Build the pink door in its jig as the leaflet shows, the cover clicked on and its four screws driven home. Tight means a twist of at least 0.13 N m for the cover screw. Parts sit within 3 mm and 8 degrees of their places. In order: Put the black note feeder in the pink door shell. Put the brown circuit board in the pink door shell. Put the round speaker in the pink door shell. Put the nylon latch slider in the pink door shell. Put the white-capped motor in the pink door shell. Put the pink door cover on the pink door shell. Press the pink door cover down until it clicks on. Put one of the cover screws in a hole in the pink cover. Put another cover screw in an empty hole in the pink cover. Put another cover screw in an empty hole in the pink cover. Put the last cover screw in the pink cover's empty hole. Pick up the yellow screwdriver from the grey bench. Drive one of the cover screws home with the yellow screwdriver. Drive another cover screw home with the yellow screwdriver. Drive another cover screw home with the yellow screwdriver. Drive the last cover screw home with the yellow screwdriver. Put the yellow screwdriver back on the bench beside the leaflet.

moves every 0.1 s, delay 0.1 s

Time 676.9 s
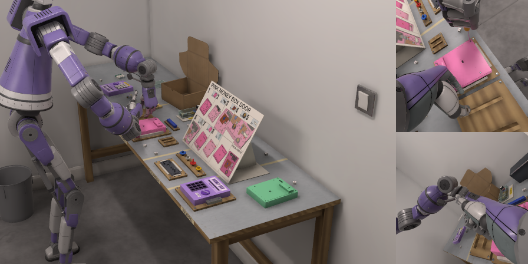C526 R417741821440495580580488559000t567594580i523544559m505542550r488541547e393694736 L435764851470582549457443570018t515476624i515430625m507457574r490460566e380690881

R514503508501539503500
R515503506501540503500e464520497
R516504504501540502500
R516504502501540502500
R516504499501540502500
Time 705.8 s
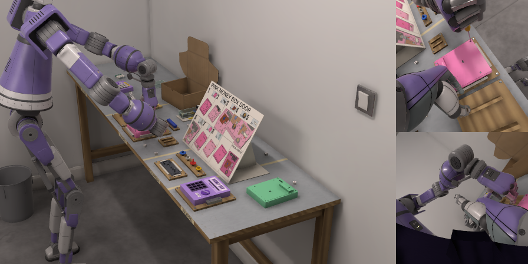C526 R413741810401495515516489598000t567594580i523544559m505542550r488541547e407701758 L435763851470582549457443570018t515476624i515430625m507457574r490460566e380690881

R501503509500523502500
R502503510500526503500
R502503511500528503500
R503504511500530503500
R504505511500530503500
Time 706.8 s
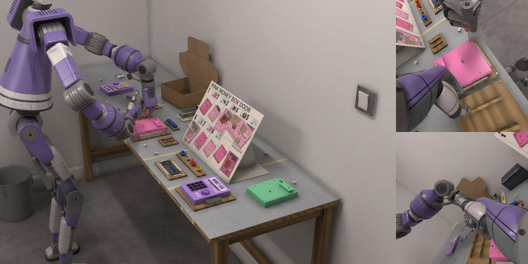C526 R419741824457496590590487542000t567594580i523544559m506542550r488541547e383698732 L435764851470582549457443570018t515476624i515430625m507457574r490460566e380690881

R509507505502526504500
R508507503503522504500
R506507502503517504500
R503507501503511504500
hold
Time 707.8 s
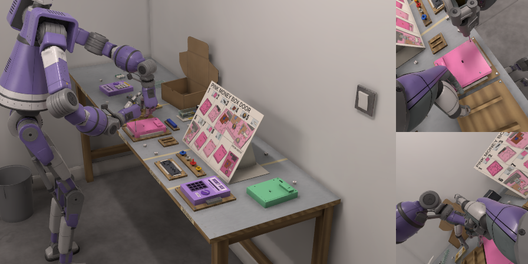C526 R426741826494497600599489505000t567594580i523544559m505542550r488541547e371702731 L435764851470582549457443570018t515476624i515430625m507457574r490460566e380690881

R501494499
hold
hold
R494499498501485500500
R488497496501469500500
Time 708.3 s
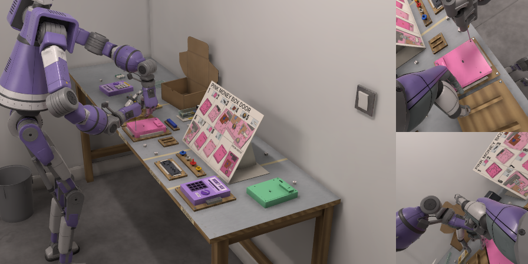C526 R426738826493493600599490506000t567594580i523544559m505542550r488541547e374700730 L435763851470582549457443570018t515476624i515430625m507457574r490460566e380690881

R486498490500455499500
R484500485499446500500
R485501481498443500500
R488502479498445500500
R493501482498455500500
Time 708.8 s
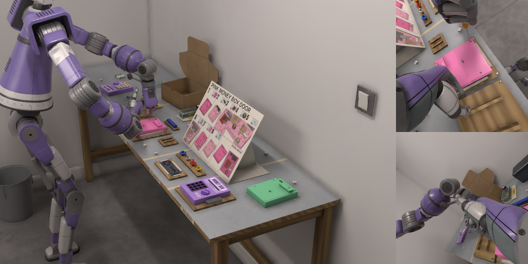C526 R416737819426493567567488573000t567594580i523544559m505542550r488541547e394696738 L435763851470582549457443570018t515476624i515430625m507457574r490460566e380690881

R497500486499465500500
R499502490499475500500
R500504493500482500500
R500503496500490500500
hold
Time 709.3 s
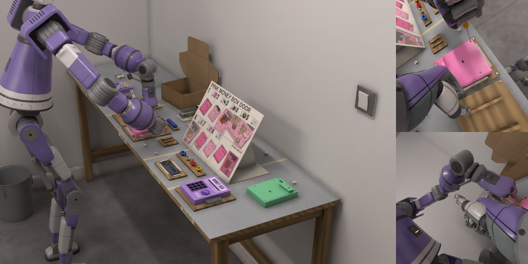C526 R413738810402493516516490598000t567594580i523544559m505542550r488541547e406701756 L435763851470582549457443570018t515476624i515430625m507457574r490460566e380690881

hold
hold
R500496501
R500492501
R500488500500502499500
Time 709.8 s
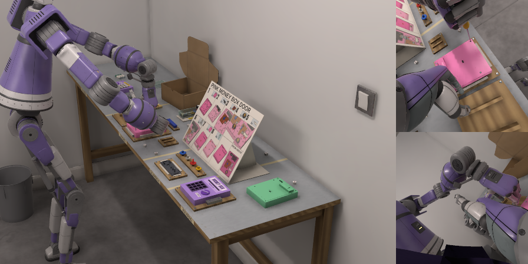C526 R413738810401493512513490599000t567594580i523544559m505542550r488541547e407701757 L435763851470582549457443570018t515476624i515430625m507457574r490460566e380690881

R500488501500504500500
R500492501500503500500
hold
hold
hold
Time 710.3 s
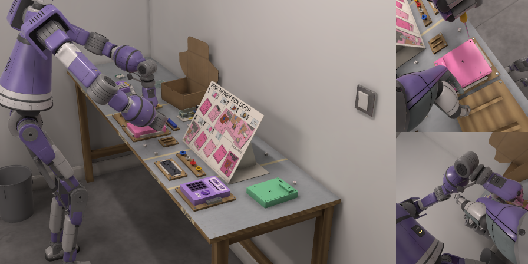C526 R413734810401494516516490598000t567594580i523544559m505542550r488541547e406698752 L435763851470582549457443570018t515476624i515430625m507457574r490460566e380690881

B504498500
B515494500
B531489500
B543485500
B547483500
B542484500
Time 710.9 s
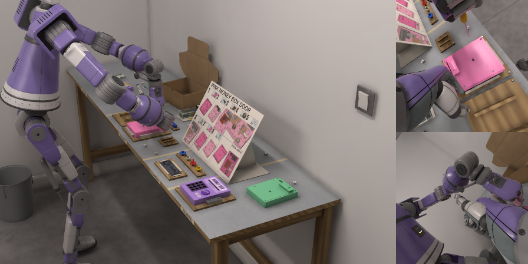C526 R424733811401494516517490598000t567594580i523544559m505542550r488541547e418698754 L446763852470582549457443570018t515476624i515430625m507457574r490460566e392690882

B531488500
B514495500
hold
hold
hold
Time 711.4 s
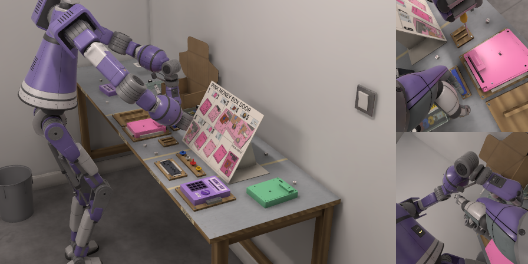C526 R440734813401493516516490598000t567594580i523544559m505542550r488541547e432698755 L461764854470582549457442570018t515476624i515430625m507457574r490460566e406690883

hold
hold
hold
hold
hold
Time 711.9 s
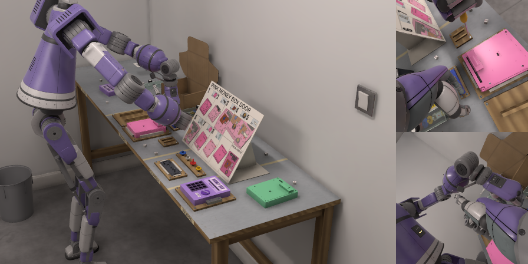C526 R438734813401494516517490598000t567594580i523544559m505542550r488541547e432698755 L460763854470582549457443570018t515476624i515430625m507457574r490460566e405690883

hold
R504501510500503500500 L502497510500499500500
R507502520500505500500 L504494521500498500500
R511502531500508500500 L506492529500497500500
R512503535500509500500 L506492531500497500500
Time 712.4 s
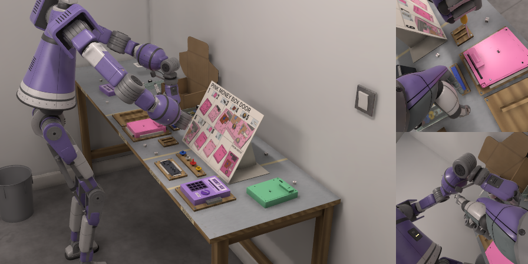C526 R440734817402493519520490597000t567594580i523544559m505542550r488541547e432699757 L461762857469582549456443569018t515476624i515430625m507457574r490460566e405690886

R509506526500507500500 L505493527500498500500
R504509514500504500500 L504494521
R501507505500502500500 L502497511500499500500
L501499504
hold
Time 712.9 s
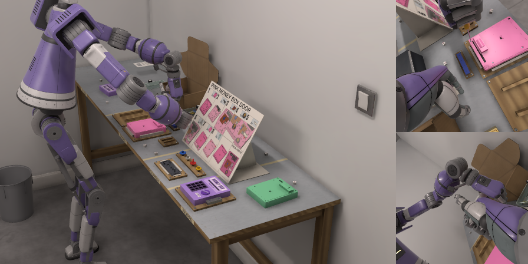C526 R444737829405493529530490595000t567594580i523544559m505542550r488541547e433702763 L463759870468582547454443568018t515476624i515430625m507457574r490460566e405688894

hold
hold
Re507492500
Re511488501
Re511487502
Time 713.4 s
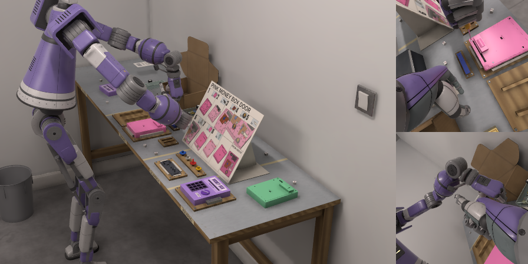C526 R444737829405493529530490595000t567594580i523544559m505542550r488541547e435699763 L463759870468582547454443568018t515476624i515430625m507457574r490460566e405688894

Re510489503
Re510488503
Re510489504
R501499500e510489505
Re509489506
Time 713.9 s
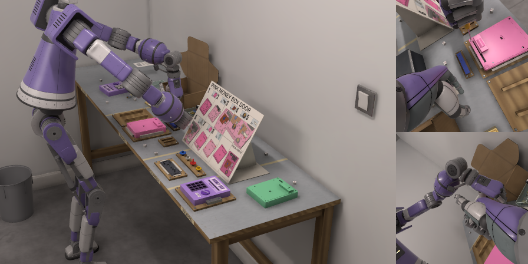C526 R444737829405493529530490595000t567594580i523544559m505542550r488541547e440694765 L463759870468582547454443568018t515476624i515430625m507457574r490460566e405688894

R500500500e509490508
Re508491508
hold
hold
hold
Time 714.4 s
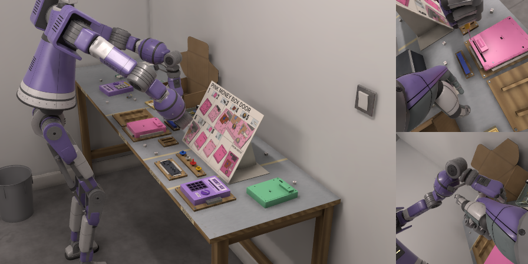C526 R444737829405493529530489595000t567594580i523544559m505542550r488541547e443690768 L463759870468582547454443568018t515476624i515430625m507457574r490460566e405688894

R500502499
R500503499
R500503500
R500502500
hold
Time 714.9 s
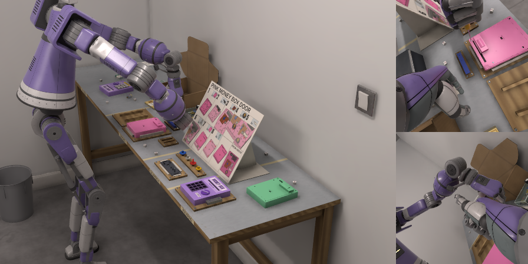C526 R444738828405493529530490595000t567594580i523544559m505542550r488541547e443691768 L463759870468582547454443568018t515476624i515430625m507457574r490460566e405688894

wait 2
R500501500
R500503500
R499504500
R498504500500501500500
R499502501500505500500
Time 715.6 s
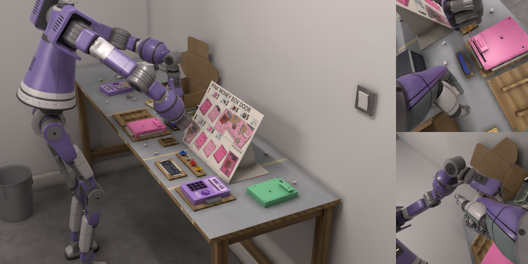C526 R444739828405493529530490595000t567594580i523544559m505542550r488541547e443692769 L463759870468582547454443568018t515476624i515430625m507457574r490460566e405688894

R500501503499511500500
R501501506499517500500
R503501508500521500500
R504500509500524500500
R504500509500524500500e489495476
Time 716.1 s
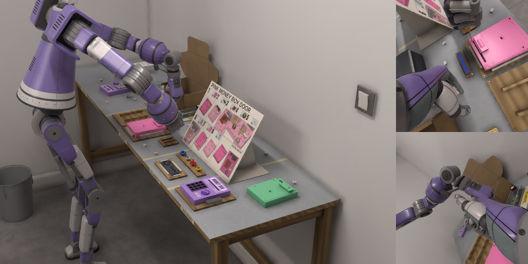C526 R445740833418494557558490581000t567594580i523544559m505542550r488541547e438690757 L463759870468582547454443568018t515476624i515430625m507457574r490460566e405688894

R504500508500521500500
R504501506500517500500
R502501503500510500500
R501500501
hold
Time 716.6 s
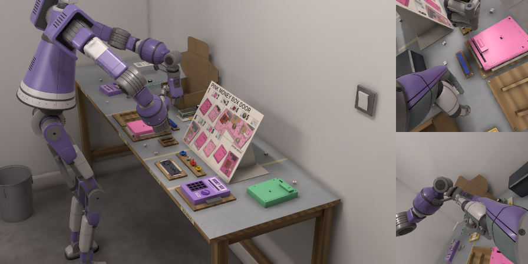C526 R447740836435494576576489564000t567594580i523544559m505542550r488541547e435689751 L463759870468582547454443568018t515476624i515430625m507457574r490460566e405688894

hold
R502498499
R503495498500498501500
R500494496500490500500
R497496493500481500500
R495498491500473500500
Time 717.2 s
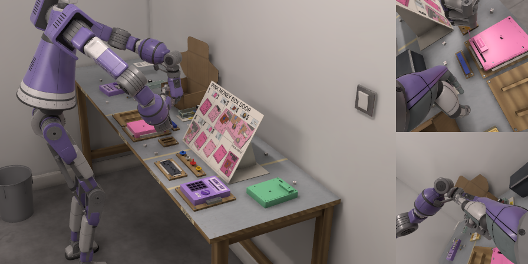C526 R447738835428494569570490571000t567594580i523544559m505542550r488541547e437688753 L463759870468582547454443568018t515476624i515430625m507457574r490460566e405688894

R495499489500469500500
R496501489500472500500
R497503492500479500500
R499502495500488500500
R500501498500495500500
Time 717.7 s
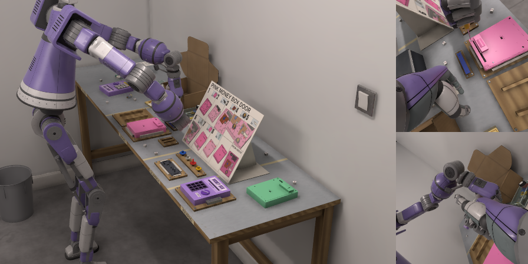C526 R445738829406494534534490593000t567594580i523544559m505542550r488541547e442691766 L463759870468582547454443568018t515476624i515430625m507457574r490460566e405688894

R500500500
hold
hold
hold
R499501500
R499503500
